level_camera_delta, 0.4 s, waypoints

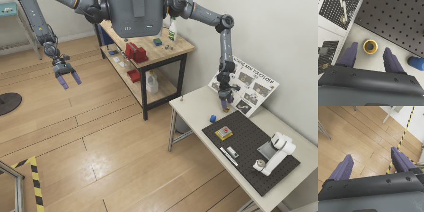R -497 662 766, 48 72 -50, -31 -40 -86, 94. L 513 891 836, 33 89 -31, -68 0 -73, 65. Base. Camera 1752, 1 74 67, 100 -2 0

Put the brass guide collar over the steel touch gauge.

R500500500 L508539493500500500500 B500500500
